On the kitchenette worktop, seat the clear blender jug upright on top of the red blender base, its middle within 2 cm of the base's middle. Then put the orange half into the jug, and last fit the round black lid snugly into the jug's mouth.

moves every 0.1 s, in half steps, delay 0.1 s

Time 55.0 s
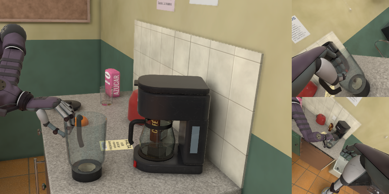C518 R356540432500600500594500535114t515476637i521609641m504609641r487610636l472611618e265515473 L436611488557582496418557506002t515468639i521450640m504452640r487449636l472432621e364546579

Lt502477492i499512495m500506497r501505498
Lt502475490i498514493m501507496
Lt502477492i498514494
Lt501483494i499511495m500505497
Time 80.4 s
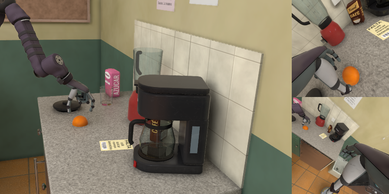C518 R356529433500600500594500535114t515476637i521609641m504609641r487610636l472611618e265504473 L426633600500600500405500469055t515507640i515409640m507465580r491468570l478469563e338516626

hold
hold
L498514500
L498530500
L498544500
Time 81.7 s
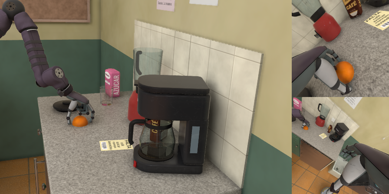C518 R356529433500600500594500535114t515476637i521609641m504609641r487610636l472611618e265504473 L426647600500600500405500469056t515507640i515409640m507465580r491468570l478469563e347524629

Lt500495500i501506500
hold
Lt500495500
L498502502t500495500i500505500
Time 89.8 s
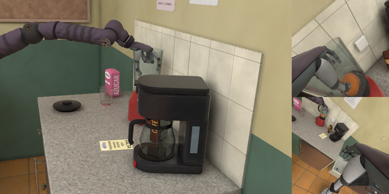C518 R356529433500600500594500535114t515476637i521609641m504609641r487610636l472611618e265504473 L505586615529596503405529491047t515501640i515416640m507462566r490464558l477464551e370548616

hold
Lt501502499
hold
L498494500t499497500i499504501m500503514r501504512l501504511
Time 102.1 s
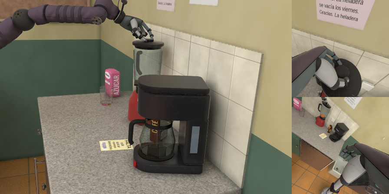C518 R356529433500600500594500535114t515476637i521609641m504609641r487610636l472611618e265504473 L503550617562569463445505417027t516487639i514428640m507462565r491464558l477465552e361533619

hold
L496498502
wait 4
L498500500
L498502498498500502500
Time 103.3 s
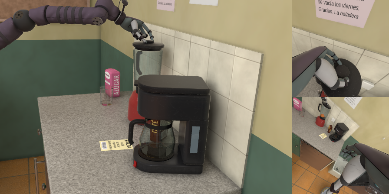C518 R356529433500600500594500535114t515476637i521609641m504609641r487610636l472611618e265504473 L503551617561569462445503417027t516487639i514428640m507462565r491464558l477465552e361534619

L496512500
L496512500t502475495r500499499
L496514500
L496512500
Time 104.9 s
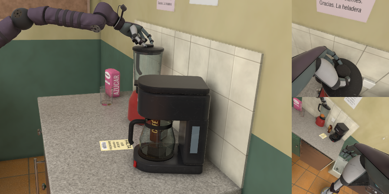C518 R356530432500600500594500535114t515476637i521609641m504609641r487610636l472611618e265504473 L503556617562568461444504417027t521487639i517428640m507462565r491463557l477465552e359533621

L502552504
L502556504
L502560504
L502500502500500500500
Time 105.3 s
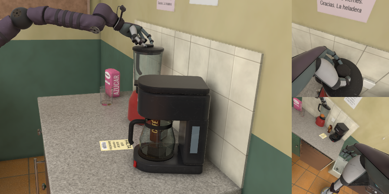C518 R355530432500600500594500535114t515476637i521609641m504609641r487610636l472611618e265504473 L502557617563567461444505417027t522487639i518428640m507462565r491463557l477465552e359532621

hold
hold
hold
R496498502
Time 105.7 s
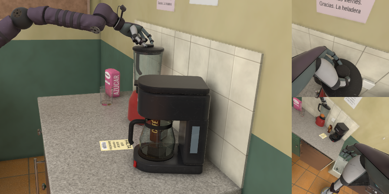C518 R356530433500600500594500535114t515476637i521609641m504609641r487610636l472611618e265504473 L503556617563567461444505418027t520488639i515428640m507462565r491463557l477465552e358532621

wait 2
L498502502
L496500502
L496498502
L496496502
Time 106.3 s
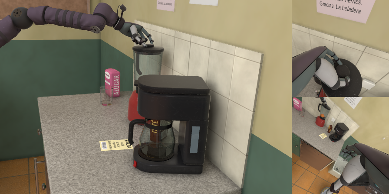C518 R356530433500600500594500535114t515476637i521609641m504609641r487610636l472611618e265504473 L503556617563567461444505417027t520488639i515428640m507462565r491463557l477465552e359532621

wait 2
Lt499477496i502523493
L498498502t500490499i501511498
Lt500501500i500499500
Lt500502500i500497500
Lt500504500i500495500
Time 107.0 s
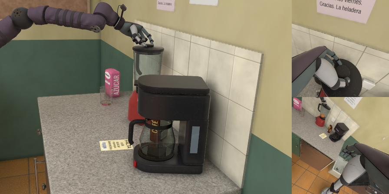C518 R356530433500600500594500535114t515476637i521609641m504609641r487610636l472611618e265504473 L503556617563567461444505417029t519489640i515428640m507462565r491463557l477465552e359532621

Lt498508500i500492500m500502505r500502504l501502503
Lt497508500i501495501m500501507r500502506l501503506
Lt496506500m500501507r500502506l501503507
Lt495505500i500497501m500500508r500501507l500501506
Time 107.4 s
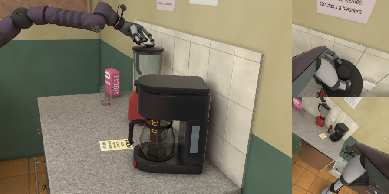C518 R356530433500600500594500535114t515476637i521609641m504609641r487610636l472611618e265504473 L503556618563567461444505417041t518497640i515420640m507464571r491465562l478467556e359532621

L496488498t495506500i500496500m500501507r500502506l500501505
L496474498m500501506r500502506
L484464498t496505499l500500502
L468458500t500500499
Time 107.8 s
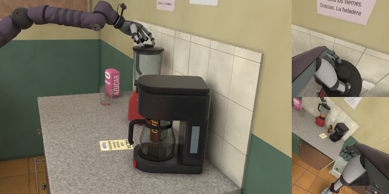C518 R356530433500600500594500535114t515476637i521609641m504609641r487610636l472611618e265504473 L503554617563567461444504417048t513503640i515416641m507465579r491468569l478469562e359532621

L438462501t502497500
L410466503
L386470503
L374474503
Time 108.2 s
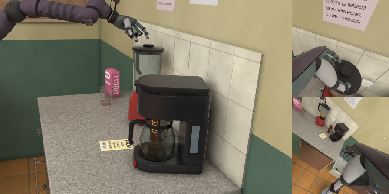C518 R356530433500600500594500535114t515476637i521609641m504609641r487610636l472611618e265504473 L493548617563567461444505417046t515501639i515416641m507465580r491468570l478468562e351525622

L374476503
L382478503
L396480501
L410482501
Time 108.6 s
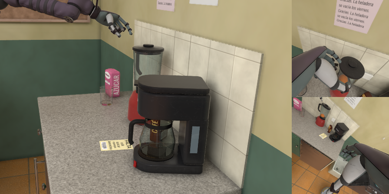C518 R356530433500600500594500535114t515476637i521609641m504609641r487610636l472611618e265504473 L473544618564567461444505417045t515501639i515416641m507465580r491468570l478468562e331512624

L428486501
L444490501
L462494502
hold
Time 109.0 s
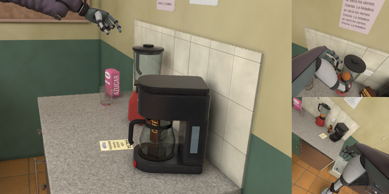C518 R356530433500600500594500535114t515476637i521609641m504609641r487610636l472611618e265504473 L462542618563567461444505417045t515501639i515416641m507465580r491468570l478468562e318506624

hold
hold
hold
hold
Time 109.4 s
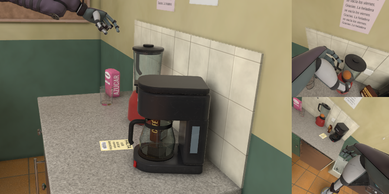C518 R356530433500600500594500535114t515476637i521609641m504609641r487610636l472611618e265504473 L461542618563567461444505417045t515501639i515416641m507465580r491468570l478468562e316506624

hold
hold
hold
hold
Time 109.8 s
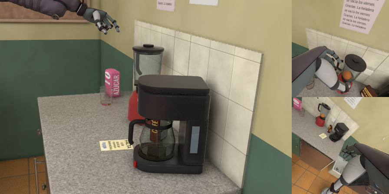C518 R356530433500600500594500535114t515476637i521609641m504609641r487610636l472611618e265504473 L461542618563567461444505417045t515501639i515416641m507465580r491468570l478468562e316506624

hold
hold
hold
hold
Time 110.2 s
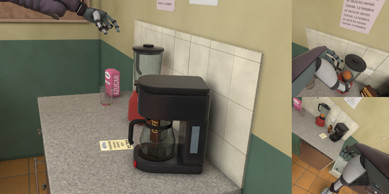C518 R356530433500600500594500535114t515476637i521609641m504609641r487610636l472611618e265504473 L461542618563567461444505417045t515501639i515416641m507465580r491468570l478468562e316506624

done
